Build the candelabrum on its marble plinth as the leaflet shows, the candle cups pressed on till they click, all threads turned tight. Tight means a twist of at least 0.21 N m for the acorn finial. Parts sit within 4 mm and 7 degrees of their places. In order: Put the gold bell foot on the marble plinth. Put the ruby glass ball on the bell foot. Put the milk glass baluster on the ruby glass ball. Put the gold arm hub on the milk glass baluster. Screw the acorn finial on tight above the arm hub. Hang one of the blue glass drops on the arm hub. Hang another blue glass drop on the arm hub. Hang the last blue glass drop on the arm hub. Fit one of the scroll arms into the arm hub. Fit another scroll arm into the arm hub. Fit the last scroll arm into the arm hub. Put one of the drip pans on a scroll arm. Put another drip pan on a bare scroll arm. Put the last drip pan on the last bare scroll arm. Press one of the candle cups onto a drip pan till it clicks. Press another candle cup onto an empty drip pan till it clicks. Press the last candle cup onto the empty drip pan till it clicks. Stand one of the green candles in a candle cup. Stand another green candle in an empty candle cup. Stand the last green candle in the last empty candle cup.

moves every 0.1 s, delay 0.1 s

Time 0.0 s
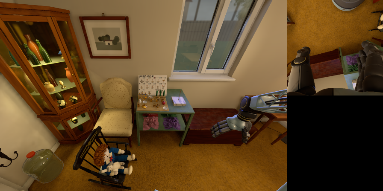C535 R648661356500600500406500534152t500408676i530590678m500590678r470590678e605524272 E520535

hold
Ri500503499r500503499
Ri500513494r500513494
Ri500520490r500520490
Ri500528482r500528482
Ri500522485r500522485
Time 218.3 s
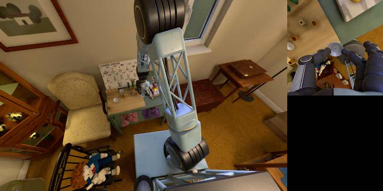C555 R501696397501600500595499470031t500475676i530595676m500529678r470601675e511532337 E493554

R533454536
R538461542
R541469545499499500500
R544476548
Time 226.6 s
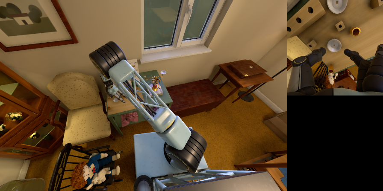C555 R425727403502600499594498467057t500458676i530625657m500539678r470624657e466569341 E493554

R501504500500501500500e500503502
hold
R500500500
hold
hold
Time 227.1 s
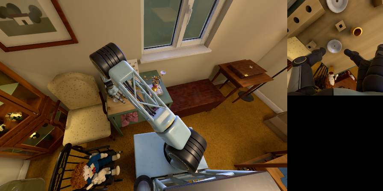C555 R425728403502600499594498466057t500458676i530625657m500539678r470624657e465571341 E493554

hold
R500506500500500501500
R500513500
R500516500
R500513500
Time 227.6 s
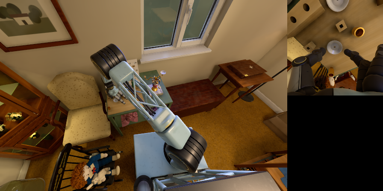C555 R425732403502600499594498466057t500458676i530625657m500539678r470624657e465572342 E493554

hold
R501503500
hold
Rt500501500m500499500
Rt500505500m500495500
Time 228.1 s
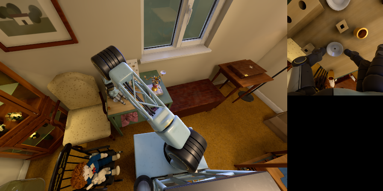C555 R425734403501600499594498466057t500458676i530625657m500539678r470624657e464575343 E493554

hold
Rt500505500m500495500
Rt500505500m500495500
Rt500505500m500495500
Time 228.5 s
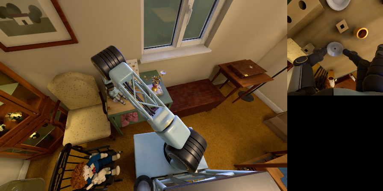C555 R425734403501600499594498466048t500463676i530625657m500534678r470624657e464575343 E493554

Rt500505500m500496500
Rt500505500m500496500
Rt500505500m500496500
Rt500505500m500501500
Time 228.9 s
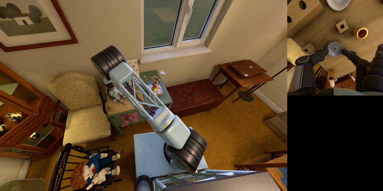C555 R425734403501600499594498466039t500468676i530625657m500530678r470624657e464575343 E493554

Rt500505500
Rt500505500m500501500
Rt500505500
Rt500505500
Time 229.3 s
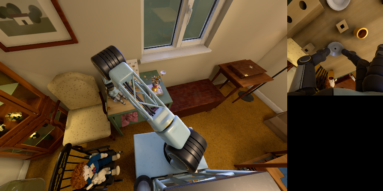C555 R425734403501600499594499466034t500473676i530625657m500531678r470624657e464575343 E493554

Rt500505500
Rt500501500m500499500
Rt500503499i500498502m500493499r500498502
Rt500506497i500494505m500487496r500493506
Rt500509496i500493506m500484495
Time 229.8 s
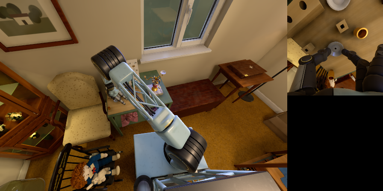C555 R425734403501600500594499466032t500475676i530624658m500531678r470624658e464575343 E493554

R500500500i500493506r500492506
R500499500i500492506r500492506
Ri500492506r500492506
Ri500492506r500492505
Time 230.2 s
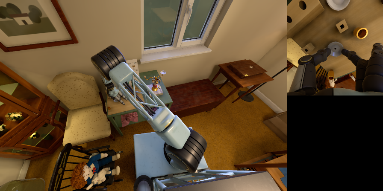C555 R425734403501600499594498466032t500475675i530615665m500531678r470614665e464575343 E493554

Ri500492505r500492505
Rr500492505
Ri500497502r500492505
R501495500i500496502r500492504
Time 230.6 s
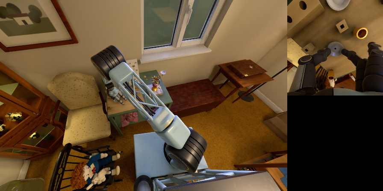C555 R425734403501600499594498466032t500475675i530605671m500531678r470605672e464575343 E493554

R502488500
R509478500i500498501r500496502
R521469500i500497501r500496502
R535463501
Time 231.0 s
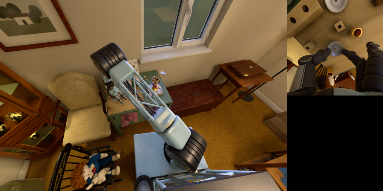C555 R427728403501600500594499466032t500475675i530603673m500531678r470597675e466571342 E493554

R547461501500500500500
R553462500i500496502r500499500
R556464500i500495502
R557466500e539464496
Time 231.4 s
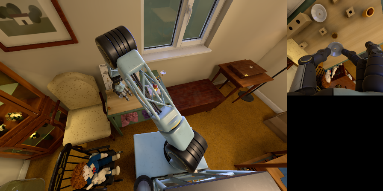C555 R446713403501600500594499466032t500475675i530598675m500531678r470594677e477555340 E493554

R558467501e540466495
R559468501500501499500e539468493
R558469501e537471491
R558470500e536473490
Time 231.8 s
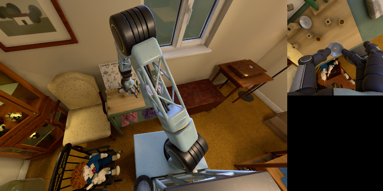C555 R469700404501600501594499465032t500475675i530595676m500531678r470594676e493541337 E493554

R559470501
R560471501
R560471501500501500500
R560472501
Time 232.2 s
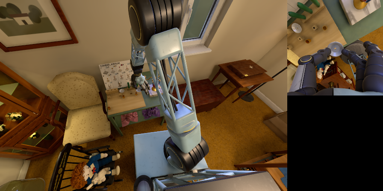C555 R493688404501600501594499465032t500475675i530595676m500531678r470594676e508530333 E493554

R560473500
R561475500499501499500
R561477501
R559481501
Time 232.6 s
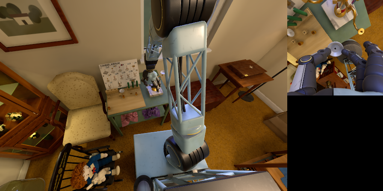C555 R517677404501600501593500464032t500475675i530595676m500531678r470594676e522522327 E493554

R555488501
R542497501
R525507501
R510510500
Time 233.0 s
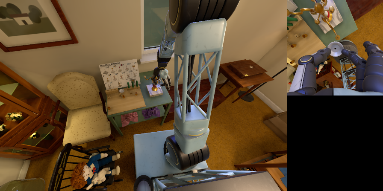C555 R537674404501600501593499464032t500475675i530595676m500531678r470594676e532519325 E493554

R502508500
R500504500
hold
hold
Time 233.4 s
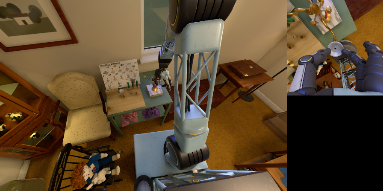C555 R538676404501600501593499464032t500475675i530595676m500531678r470594676e532521327 E493554

hold
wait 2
R502502505
R505504510501500500500
R506506513
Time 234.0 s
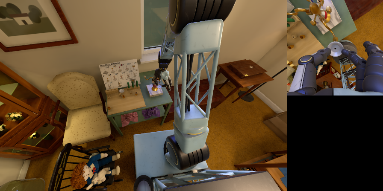C555 R539677405502600501593499464032t500475675i530595676m500531678r470594676e532521328 E493554

R505506512
R503506508
R502507504501500500500
R501505502
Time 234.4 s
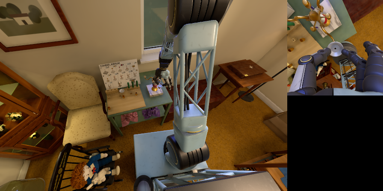C555 R541679409502600501593499464032t500475675i530595676m500531678r470594676e532523332 E493554

R500504500
R500504500
R500505500
R500504500
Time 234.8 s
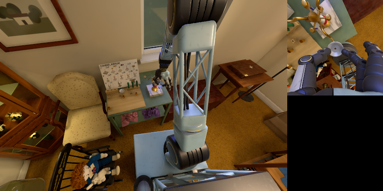C555 R541681410502600502593499464032t500475675i530595676m500531678r470594676e532524333 E493554

hold
hold
hold
R500504500
R500507500
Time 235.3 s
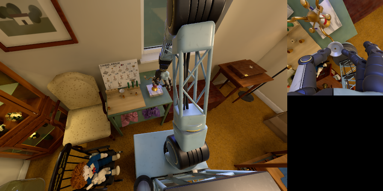C555 R541682410502600502593499464032t500475675i530595676m500531678r470594676e532525334 E493554

R500507500
hold
hold
hold
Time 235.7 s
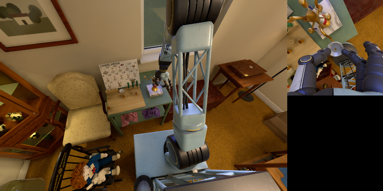C555 R541684410502600502593499464032t500475675i530595676m500531678r470594676e532526336 E493554

Rt500509497
Rt500503499i500508496m500490497r500508496
Rt500492500i500520489m500500499r500520489
Rt500485501i500522487m500508500r500519489
Rt500483500i500520487m500510500r500520487
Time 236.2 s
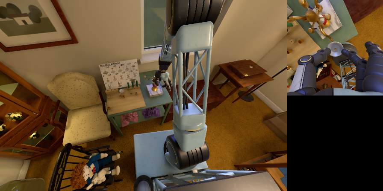C555 R541684410502600502593499464032t500474675i530602673m500530678r470602673e532526336 E493554

Rt500484500i500514489m500510500r500515489
Rt500493500m500504500
Rt500498500
Rt500501500
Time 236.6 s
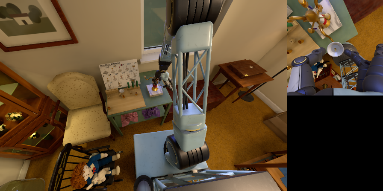C555 R541685410502600502593499464059t500457676i530623658m500540678r470623658e532526336 E493554

Rm500499500
Rt500501500
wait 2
R498488501500499500500
R492477502500497500500
R476474506500490500500e499492487
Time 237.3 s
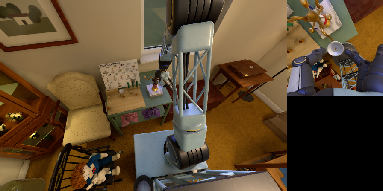C555 R540682410502600502593499464058t500458676i530625657m500539678r470625657e532525334 E493554

R461483509499481500500
R455492513499473500500
R456497512500467500500
R461500509500463500500
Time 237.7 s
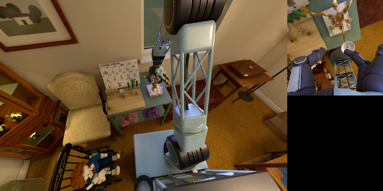C555 R526676414501600502600499492058t500458676i530625657m500539678r470625657e530523331 E493554

R465501509500461501500
R467503508499461501500
R468503509500460501500
R467503508500460500500
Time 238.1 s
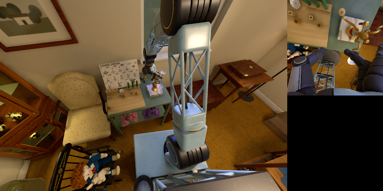C555 R511676417500600502589499545058t500458676i530625657m500539678r470625657e529526335 E493554

R467503508500460500500
R467504508500461500500
R468504508500461501500
R468505508500461501500
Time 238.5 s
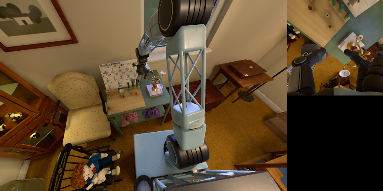C555 R498678421500600502551499586058t500458676i530625657m500539678r470625657e529529340 E493554

R468505508500460501500
R467506508500460500500
R467506508500461500500e502515519
R468507508500461500500
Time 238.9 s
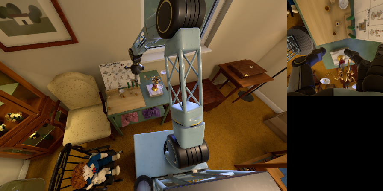C555 R484680424499600501497499600058t500458676i530625657m500539678r470625657e529534347 E493554

R469507509500461501500
R468509508500460501500
R468510507501460501500
R469512507501461500500
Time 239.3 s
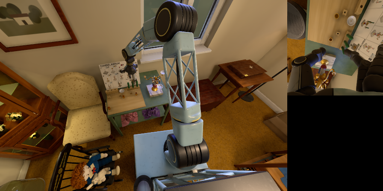C555 R472683427499600500444499583058t500458676i530625657m500539678r470625657e529542355 E493554

R470513507501461500500
R470515508500460501500
R471516508500460501500
R473517507501461501500
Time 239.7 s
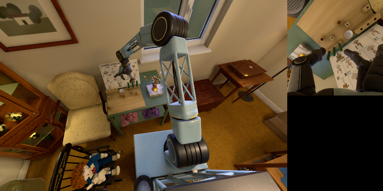C555 R460689431499600499409499541058t500458676i530625657m500539678r470625657e528551363 E493554

R472519506501461500500
R474522505501460500500e496533521
R476524506500460501500
R479527506500461501500
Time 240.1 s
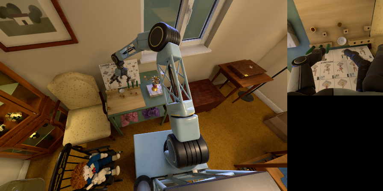C555 R449696433499600499401499486058t500458676i530625657m500539678r470625657e526563371 E493554

R480529505501462501500
R481535504501463501500
R483540504501466501500
R487545504501474501500
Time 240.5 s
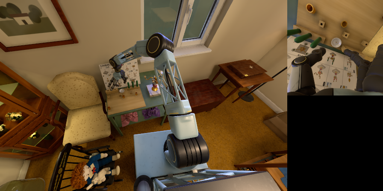C555 R441709435499600499422498437058t500458676i530625657m500539678r470625657e523578379 E493554

R490546502501482501500
R495537500500491500500
R499525500
R500512500501500501500
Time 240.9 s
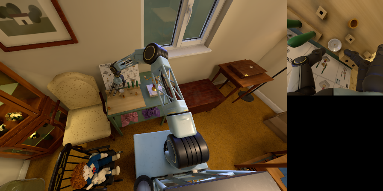C555 R437726436499600498438498421058t500458676i530625657m500539678r470625657e519592384 E493554

R501506500501500501500
hold
hold
R500500500
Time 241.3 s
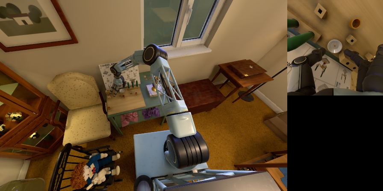C555 R437728436499600499438498421058t500458676i530625657m500539678r470625657e519594384 E493554

hold
hold
R500507499
R499513499500500499500
R499516500
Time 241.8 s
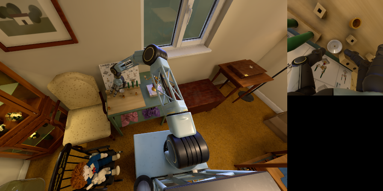C555 R437730436499600499438498421058t500458676i530625657m500539678r470625657e518594385 E493554

R499512501e499511503
R501507500
hold
hold
